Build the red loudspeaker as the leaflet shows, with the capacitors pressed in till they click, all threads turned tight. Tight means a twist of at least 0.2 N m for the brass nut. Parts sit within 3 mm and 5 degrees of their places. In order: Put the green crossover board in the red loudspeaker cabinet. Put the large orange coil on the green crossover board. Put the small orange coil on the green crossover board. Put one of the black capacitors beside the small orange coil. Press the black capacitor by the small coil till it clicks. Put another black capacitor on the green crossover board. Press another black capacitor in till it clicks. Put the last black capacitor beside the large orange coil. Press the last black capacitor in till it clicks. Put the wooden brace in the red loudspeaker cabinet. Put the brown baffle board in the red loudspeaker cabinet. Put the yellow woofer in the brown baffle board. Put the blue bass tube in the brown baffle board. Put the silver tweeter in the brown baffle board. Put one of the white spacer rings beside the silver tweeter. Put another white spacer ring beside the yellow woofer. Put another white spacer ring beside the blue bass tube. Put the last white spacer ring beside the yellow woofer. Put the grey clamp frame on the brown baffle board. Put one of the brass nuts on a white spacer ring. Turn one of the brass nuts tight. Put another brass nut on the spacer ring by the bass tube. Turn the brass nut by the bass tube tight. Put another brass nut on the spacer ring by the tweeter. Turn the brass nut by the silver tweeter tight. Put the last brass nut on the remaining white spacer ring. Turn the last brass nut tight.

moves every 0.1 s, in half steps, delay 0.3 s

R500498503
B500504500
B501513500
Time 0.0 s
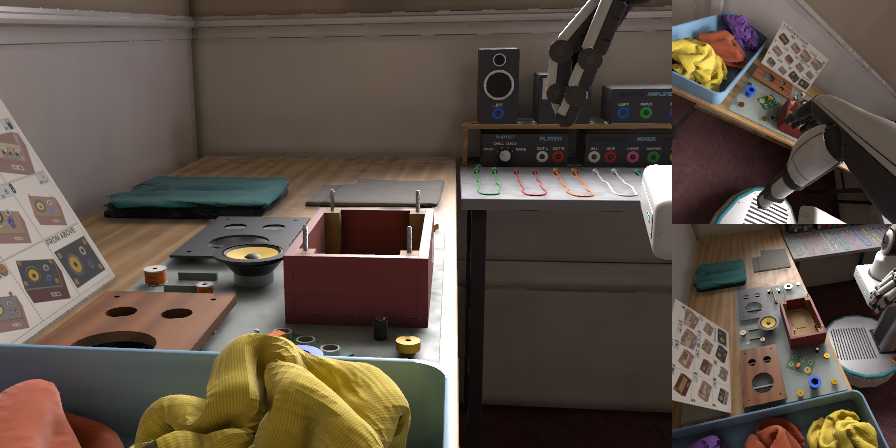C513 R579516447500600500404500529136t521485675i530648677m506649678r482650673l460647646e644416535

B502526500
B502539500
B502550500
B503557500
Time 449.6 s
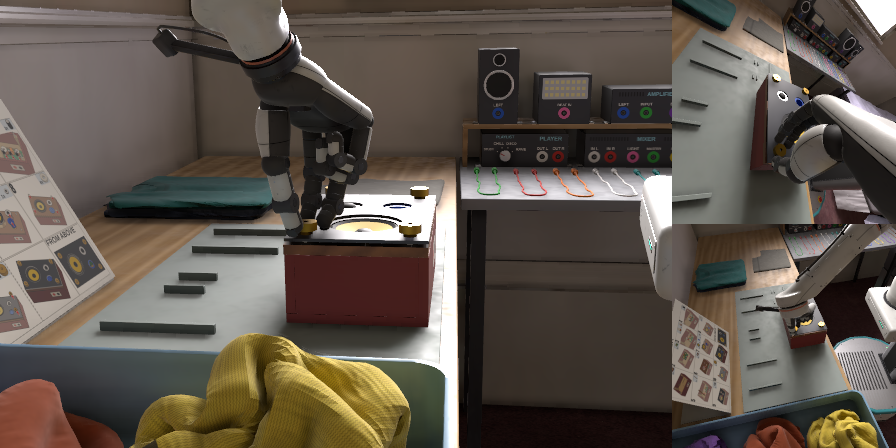C513 R491550488500600499536501593025t521543676i534590678m509590678r486560585l469556578e570428469

R506496499502396501500r500500503
R504496501499398502500r499500502l500500502
R506498502499402502500r499501502l500501502
R506498502498408503500
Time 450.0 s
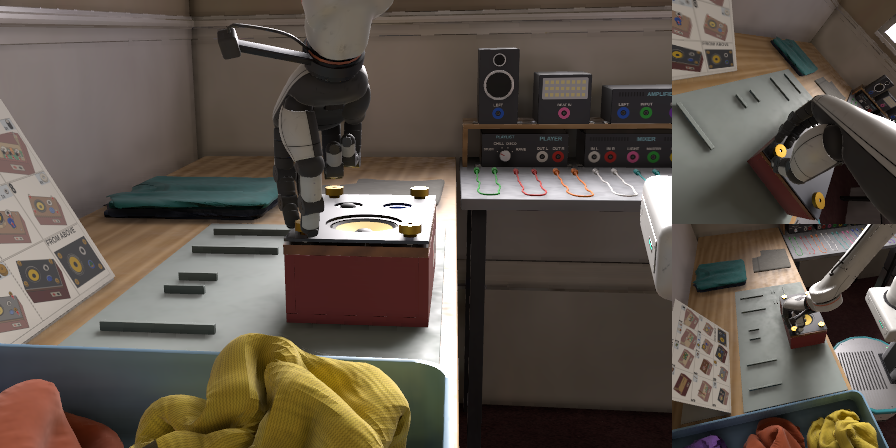C513 R492549488501600500458500591026t521543676i534590678m509590678r487556591l470554582e588418472

R504498501498432503500r500501501
R504498501
R503498500499494502500
hold
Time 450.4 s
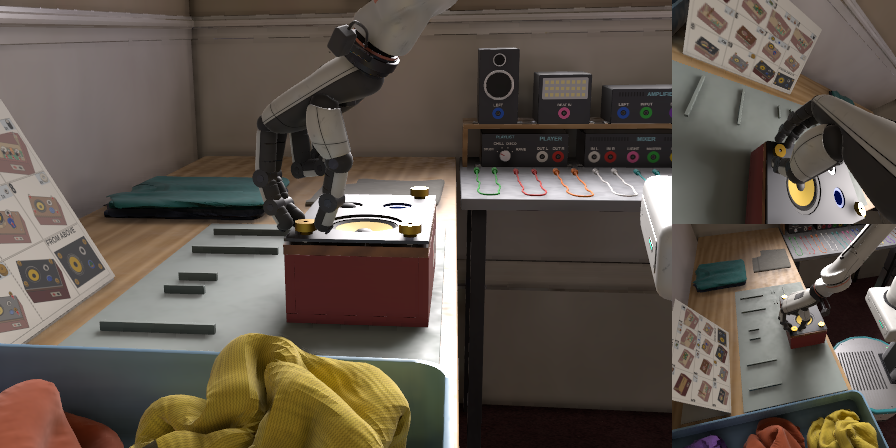C513 R492549488501600500411500546026t521543676i534590678m509590678r486557593l470555584e598413477

hold
Rt500499500
R502500501500502500500t500504500i500496500m500495500
R502502501500504500500
R502502501500506500500i500496500m500495500
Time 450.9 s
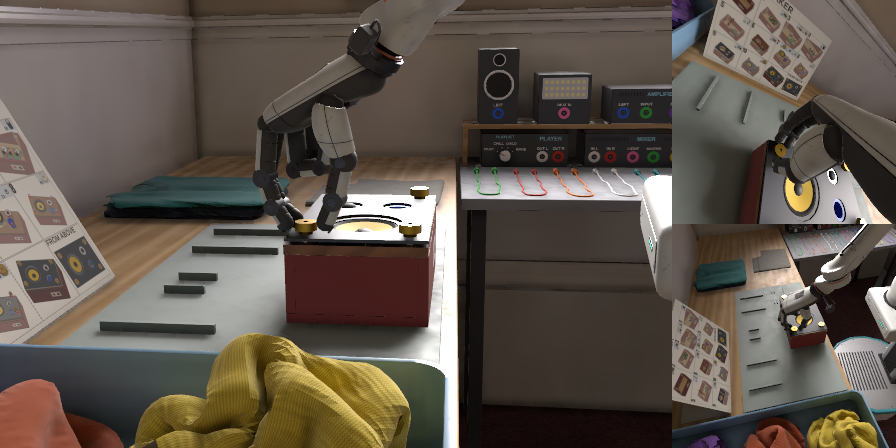C513 R492549488500600500410500544026t521543676i534590678m509590678r486557594l470555584e599413477

R503500500500506500500t500499500i500501500m500499500
R503500500500508500500t502515496i499493498m499492497r500500498l500501498
R503500500500518500500t504531489i497485495m499485493r500500496l501500496
R502500501500546500500t504534487i497483494m499483492r500500496l501501496
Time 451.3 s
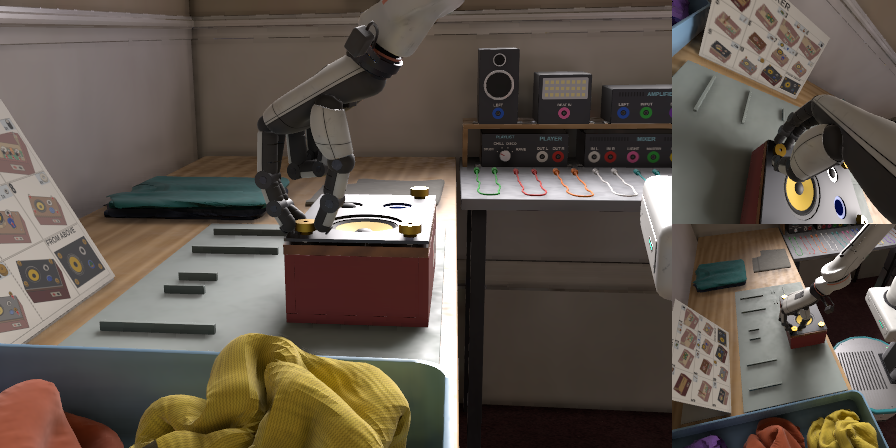C513 R492550488500600500412500547020t521545676i534587678m509587678r486557594l470555584e598413477

R500498500500576500500t504531488r500500496l501501496
R498498499500592500500t503530489m500486494r500500496l501501496
R498498499501598498500t503527490i497485495m500488495r500501496
R499498502501600498500t503524492i498487496m500489496r500501496l500501497
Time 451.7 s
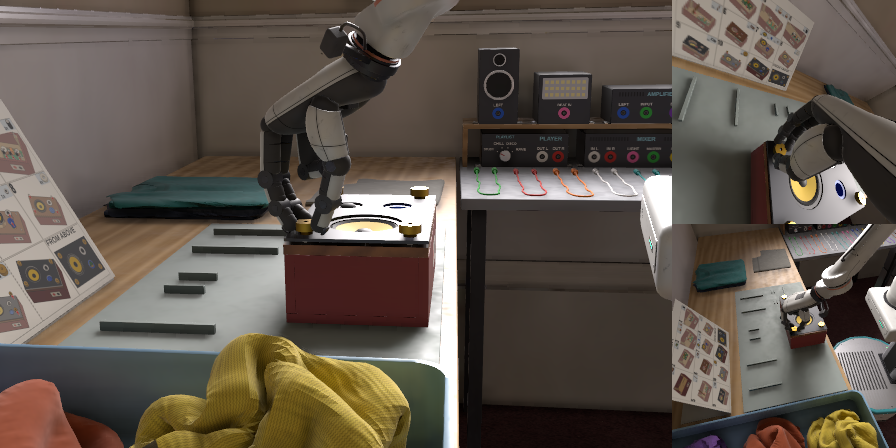C513 R492550488500600499432500574014t521549676i534585677m508584677r486557589l470556580e594415474

R499498502501604498500t503521493i498490497m500491496r500501496l500501497
R499498502500606497500t503518495i498492498m500492497r500501496l500501497
R499500502498606499500t503515496i498493498m500494498r499501496l500501497
R499500502498604499500t503512497i498494498m500495498r499501497
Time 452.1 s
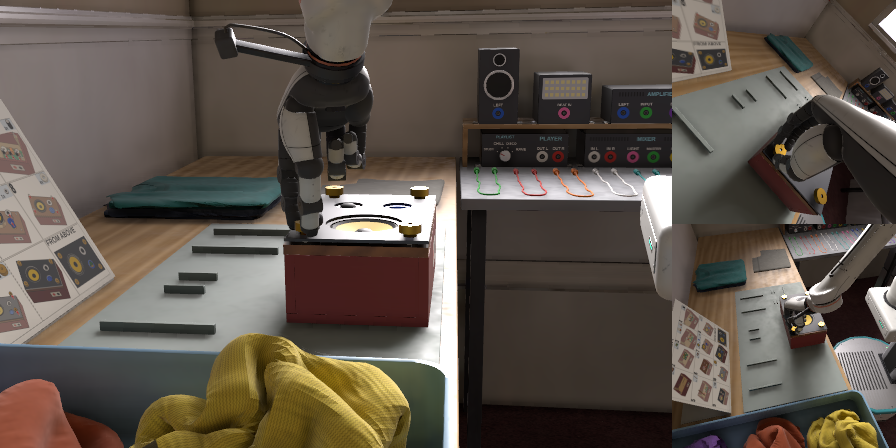C513 R492550488499600500502500600014t520548676i534584678m509584677r486558584l470558576e578423469

R499500502498606499500t502509497i499495498m500496498r499502498l500501498
R499500504498606499500t502506498i499496499m500497499
R499500504497604500500t502505499i499497499m500497499r500502499
R499500504497606500500t502508498i498495498m500496498
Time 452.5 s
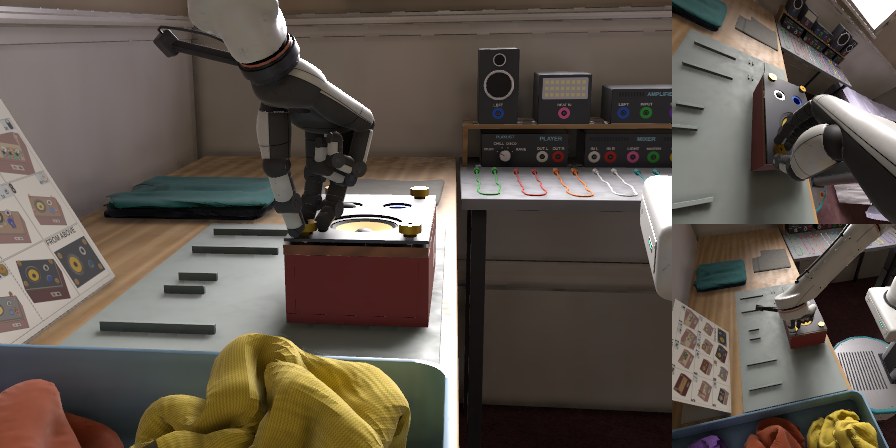C513 R491550488499600501580501560016t521548676i534586678m509585678r486560580l469559572e561435471

R501500506497604500500t502512497i498493498m500494498
R501498506497604500500
R501498506496606502500t502514496i498492498m499494498
R501498506496578502500
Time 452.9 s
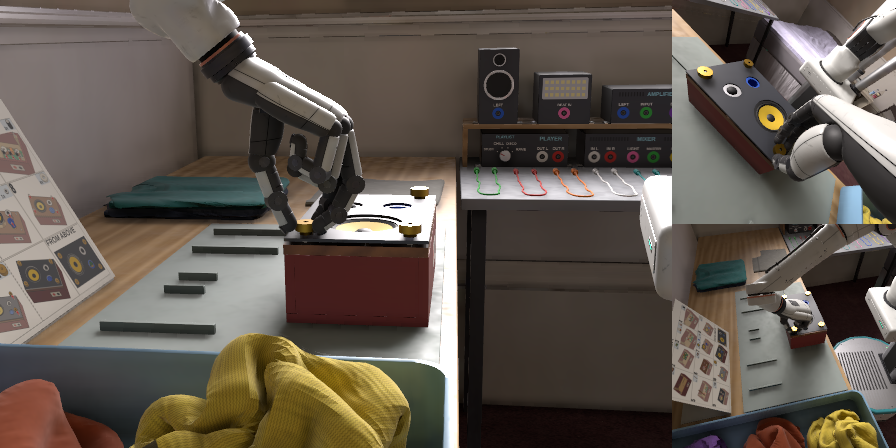C513 R491550488499600501599501484016t521548676i534586678m509585678r486561579l469559572e553444480

R502498504496536502500t502512497
Rt503511497i499493498m500495498
Rt502508497i499495498m501497498
Rt502506498i499496498m501498499
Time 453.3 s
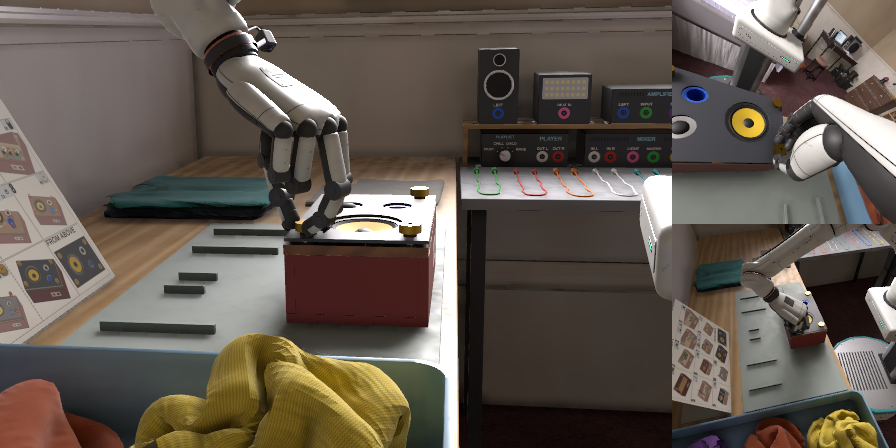C513 R491550489500600501582500442015t520548676i533586678m508584678r486561579l469559572e555443488

Rt502505498
Rt501504499i499497499m500498499
R500496503500498500500t500501500i500499500m500499500
R500496503500494500500t500499500i500500501m500501500
R502496501500490503500t500499500i500501500m500501500
R502496501500480503500t500498500i500501500m500502500
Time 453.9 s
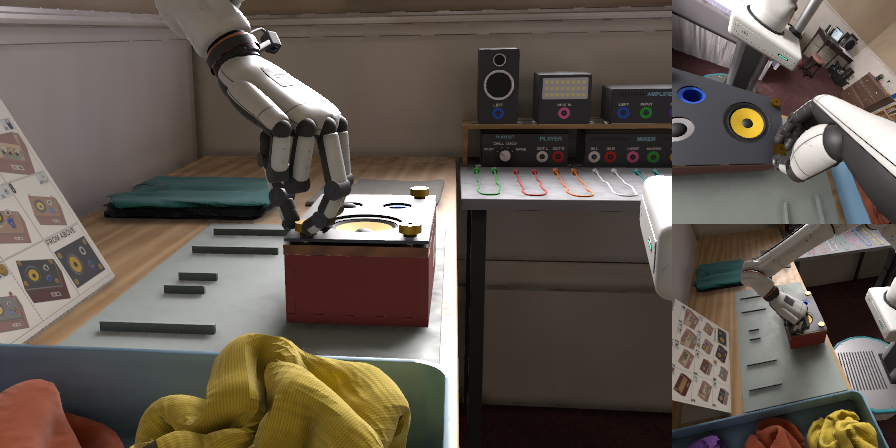C513 R491550489499600500582500442017t521547676i534586678m509585678r486561579l469559572e555443488

R503496500500444500500t500497500i500502499m500502499
R503498500501410498500t500498500
R502500497503396500500m500500499
R502500497503396500500
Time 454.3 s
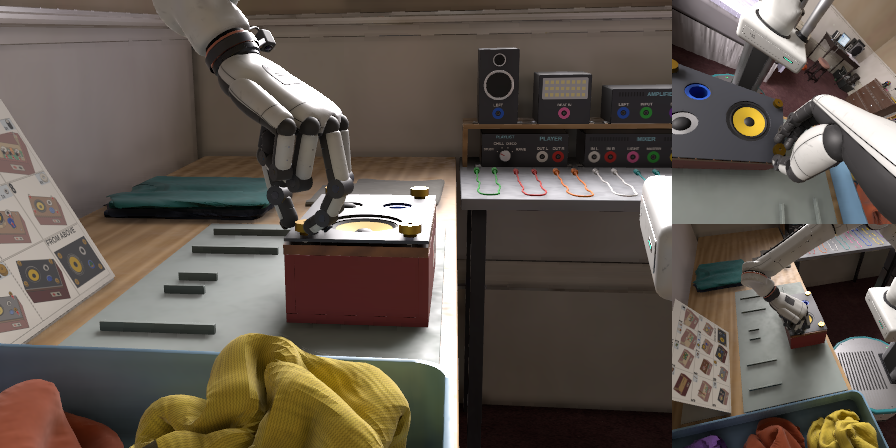C513 R491550489498600499589501455021t521546676i534589678m509588678r486561579l469559572e554444486

R504498498503396500500
R504498498503394500500
R504498498503394500500r501500500l499500500
R506498499503394500500t500499500m500501500r500500504l500498505
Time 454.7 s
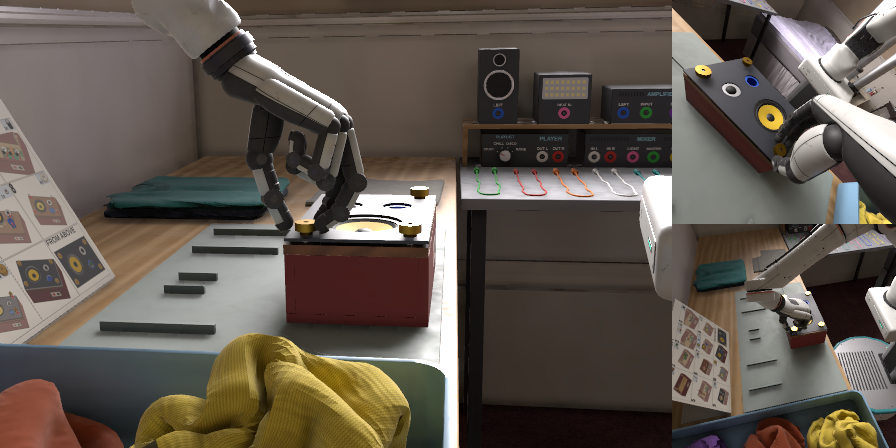C513 R491550488498600498595502530024t521544676i534590678m509589677r486561579l469559572e557439475

R506496499503394500500i500501500r500498505l500498504
R506496499502394501500t500499501l502496505
R506498499502394501500t501499501r500496506l501499506
R504498501502394501500r500497506
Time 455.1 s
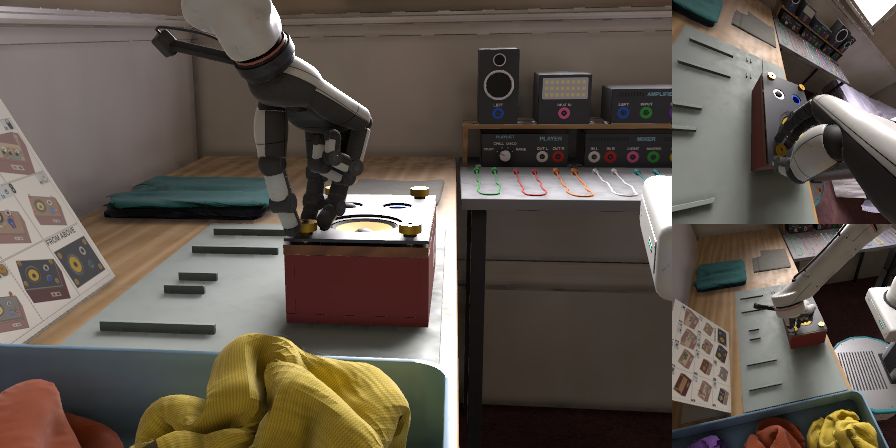C513 R491550488500600498544501590024t521544676i534590678m509590677r486560582l468558574e570428469

R504498501500398503500r500497505l501499504
R507498500499400502500r500500503l501500502
R507498500499402502500r500500503l501500503
R506496502498408503500r500501502
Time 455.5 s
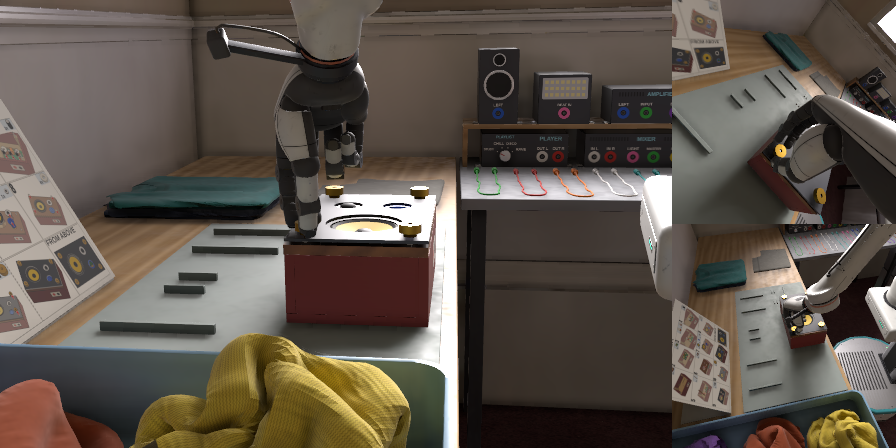C513 R491550488501600500465500594026t521543677i534591678m509590677r486556589l469556581e588417472

R506496502498436503500r500501502
Rr500501502
R503498500499496502500
hold
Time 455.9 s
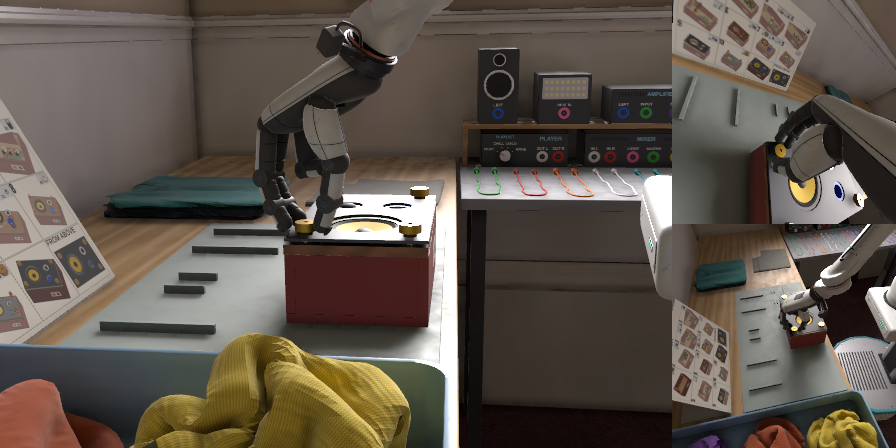C513 R492549488501600501413501549026t521542677i534591678m509590677r486556592l470556584e599413477

Rt500502500
R502500501499502502500t500506500i499496501m500496501
R502504501499504502500
R502504501500504500500t500505500i500495500m500495500
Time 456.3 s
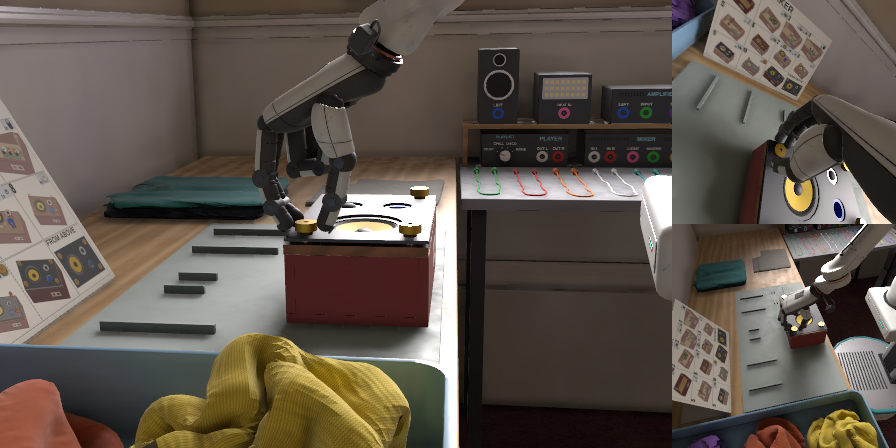C513 R492549488500600500410500544026t522543677i534591678m509590677r486557594l470556584e599413477

R502500501500504500500t500503499i500497499m500498499
R502498501500506500500t502522492i499489496m500490495r499501497l500500498
R502498501500510500500t504537485i497483494m499483492r500500496l501500496
R500498500500534500500t504541482i496480492m499481491r500500496
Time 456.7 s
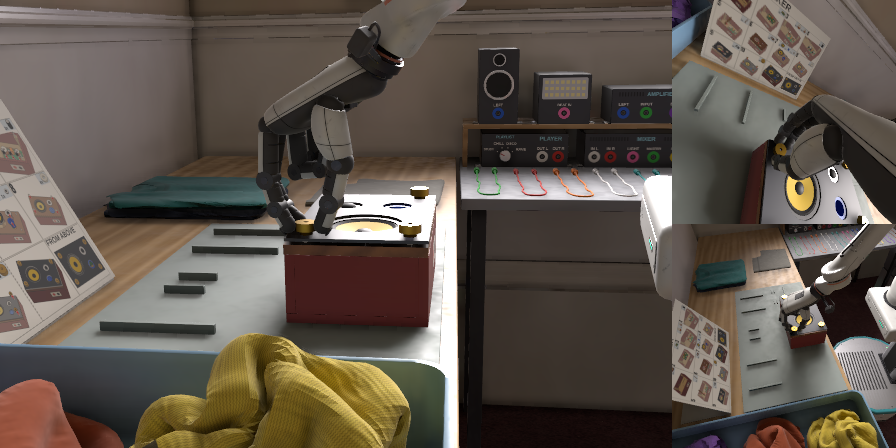C513 R492550488500600500411500546019t522546677i534587679m509587679r486557594l470556584e599413477

R500498500500568500500t504541482i496480492m499482491r500500496l501501496
R498498499500576500500m499483492r500500496l501501496
R500498500501562498500t505539484i496481493r500500496
R499498502501550498500t506537484m500484493r500501496l500501497
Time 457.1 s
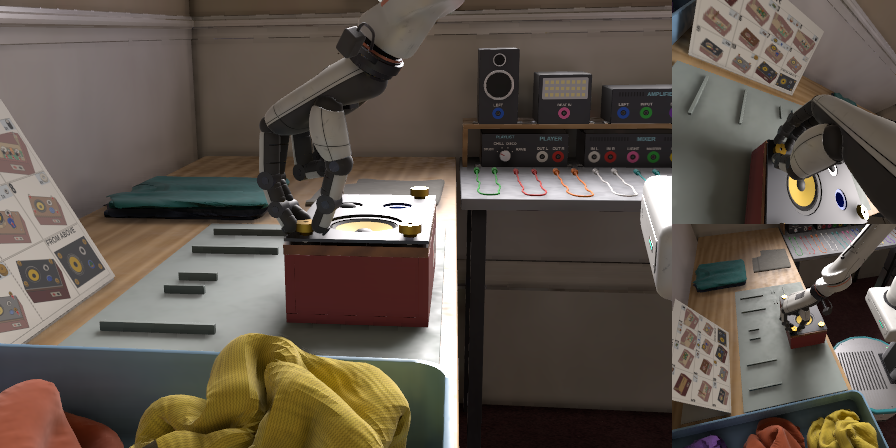C513 R492550488500600499422500563013t521550676i534585678m508584677r486557590l470556581e595414475

R500498503501548498500t506534486i496483494m500486494r499501496l500501497
R500498503501546498500t506532487i497484494m500487494r499501496l500501497
R500498503500546500500t505530489i497485495m500488495r499501496l500501497
R500498503500548500500t505528489i497486495m501489495
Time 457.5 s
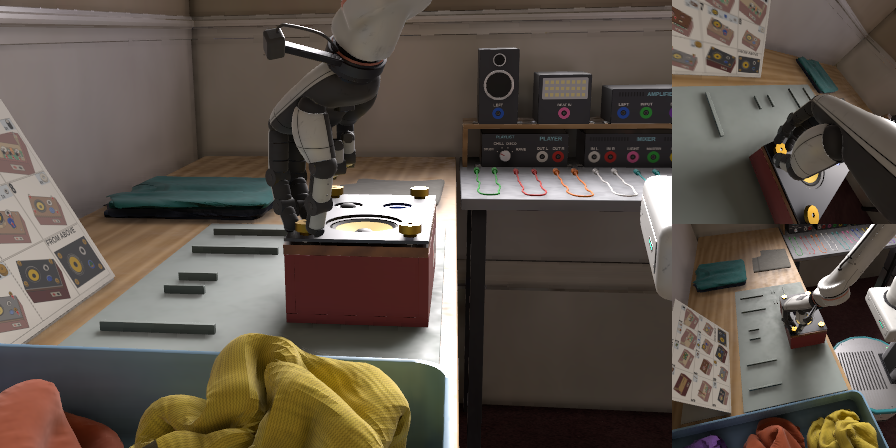C513 R492550487499600499458500591013t520550676i534585678m508584677r486557585l470557576e587418471

R500498503501548498500t505527490r500502498l500501498
R500498503500548497500t505526491m500490496r500502499
R500498503498546499500i497487496r500502499
R500498503500546500500
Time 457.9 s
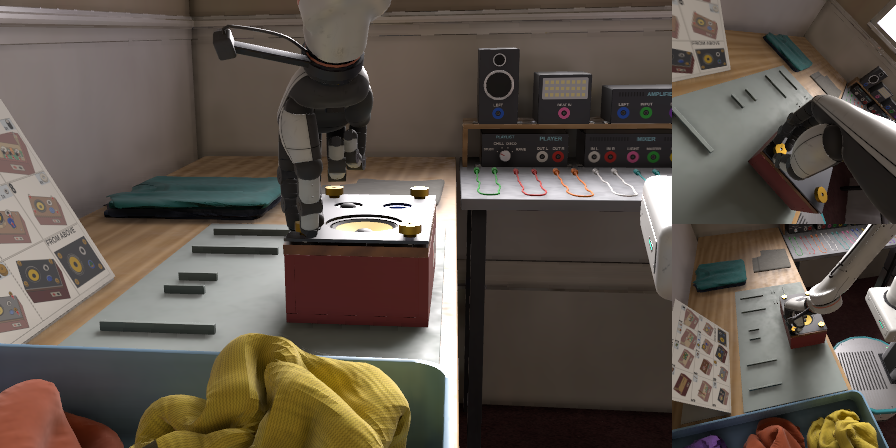C513 R492550487499600500498500600014t520550676i534585678m509584677r486559580l469559573e579422469

R500498503500548500500
R502498504500548500500
R502498504498548499500t507525491r499501500
R502498504498548499500
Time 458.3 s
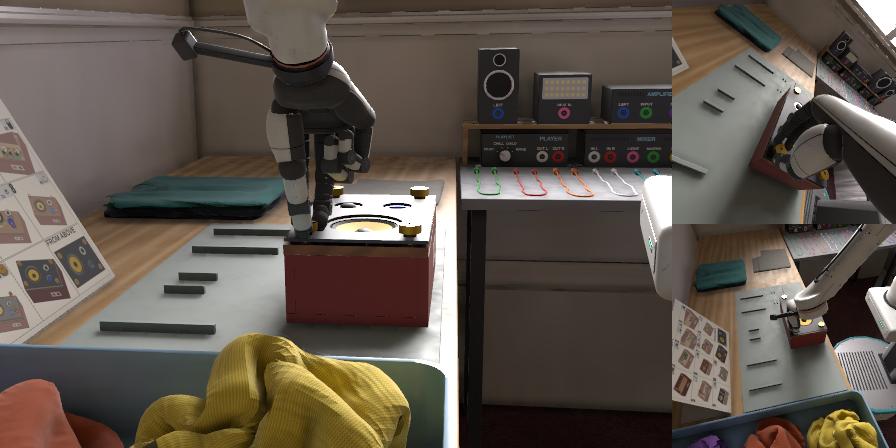C513 R491550487499600500528500596014t520550676i534585678m508585677r486560580l469559572e571428468

R503498502498548499500t508524492i497488496m500490496
R503498502499548502500i497489496
R503498502499548502500
R503498502498548499500t508523492
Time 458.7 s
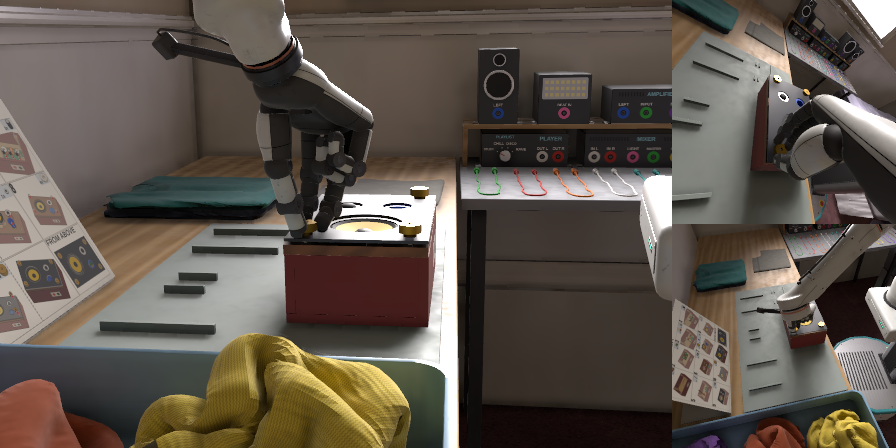C513 R491550488500600500563500577014t519549676i534584678m508585678r485561580l469559572e563433470

R503498502498548499500t509523492
R502498501498540499500
R504498501499526502500
R504498501499520502500t510524492m499488495
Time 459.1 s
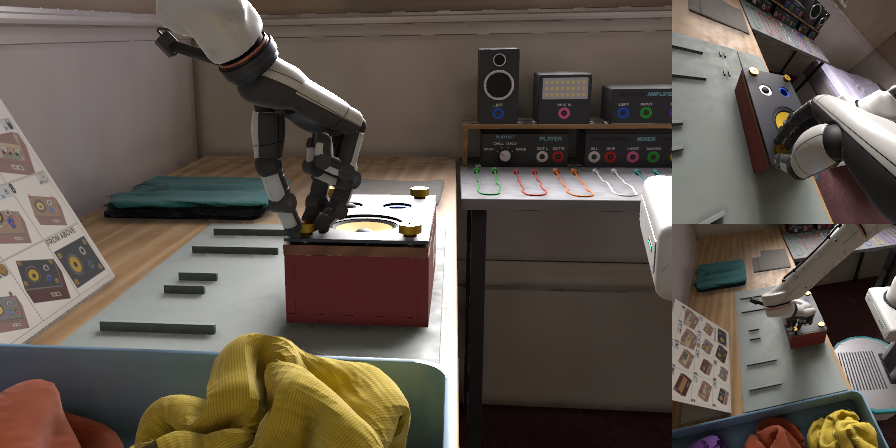C513 R491550488499600500586500550014t518549676i534584678m509586678r485561580l469559572e558439473

R502498501500500500500t511525491i497489496m499487494
hold
hold
hold
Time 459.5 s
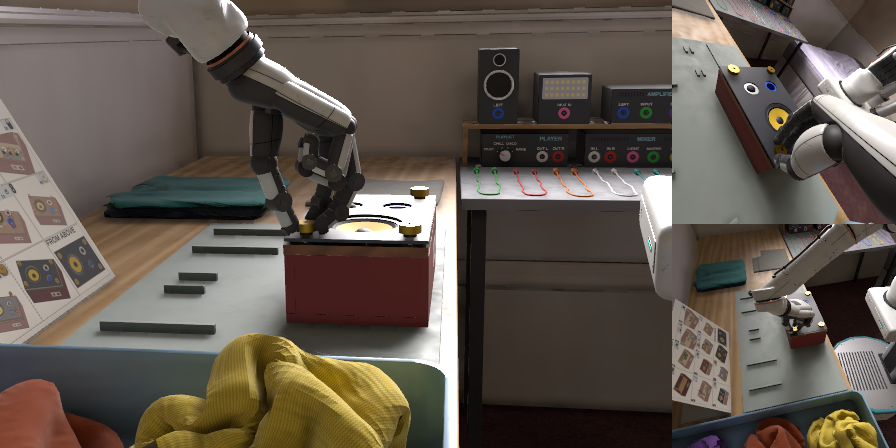C513 R491550488499600500591500541014t519549676i534584678m508586678r485561580l469559572e556440474

hold
R504496501t510523492m500489495
Rt505510497i499495498m500495498
R503494500t499500500i500501500m500501500
Rt500499500
R502494501t500499500i500502500m500501500
R502492501t501498500i500502500m500502500
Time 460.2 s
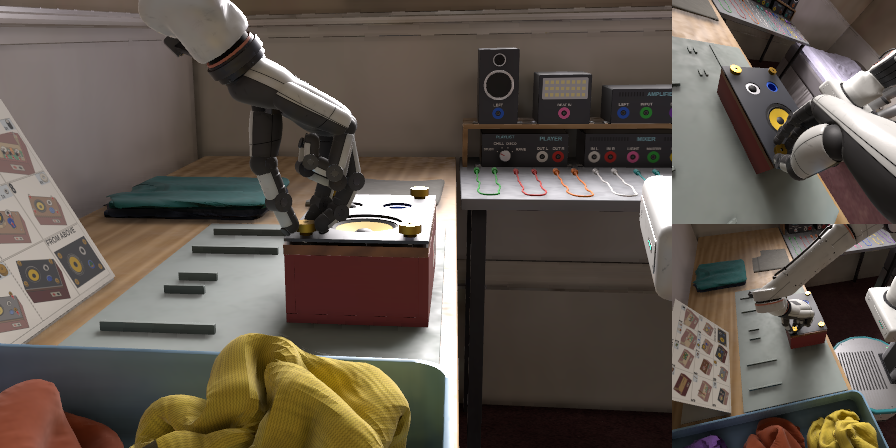C513 R491550488499600500591500542015t519549676i535584678m508587678r485561580l469559572e557440474

R502478501t501497500i500503500m500504500
R503466502t502494500i499505500m500505500r500499502l501498505
R503474502i499504500m500503500r500497509l500498505
R502490501m501500500r501498506l500497509
